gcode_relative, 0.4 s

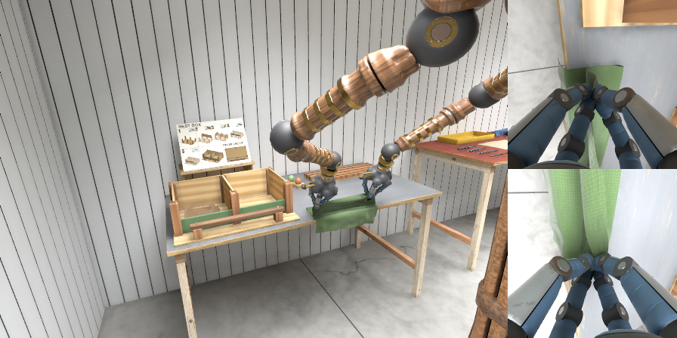R 740 -161 74, 42 -1 -91, 63 -72 30, 2, tips 0 -10 181, 8 1 179, 1 11 184, -10 -3 184. L 736 155 81, 42 0 -91, 65 70 30, 0, tips 0 11 182, 12 0 182, 0 -6 182, -14 3 175. Base. Camera -406 814 683, 92 -27 -30, -30 -95 -7

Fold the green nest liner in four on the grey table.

T1 G91 G1 X31.8 Y1.0 Z35.7 A0.0 B0.0 C0.0 S0.0
T2 G91 G1 X34.0 Y0.7 Z39.0
